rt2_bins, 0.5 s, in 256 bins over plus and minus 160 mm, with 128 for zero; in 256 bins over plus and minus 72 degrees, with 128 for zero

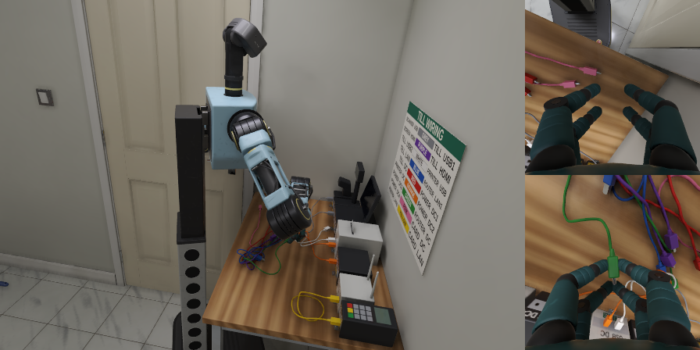R 265 -184 85, 0 1 -100, -7 100 1, 7, tips 18 -11 130, 19 12 131, -19 5 132, -19 -4 132. L 244 234 98, 0 0 -100, 0 100 0, 31, tips 18 23 131, 19 -24 131, -19 -23 131, -19 23 131. Base. Camera -114 -1136 798, 22 88 -41, 97 -22 6

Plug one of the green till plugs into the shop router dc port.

0 117 39 109 128 128 77 255 128 128 128 128 128 128 128 128 128 128 128 128 128 128 128 128 128 128 186 128 128 128 128 128 128 128 128 128 128 128 128 128 128 128
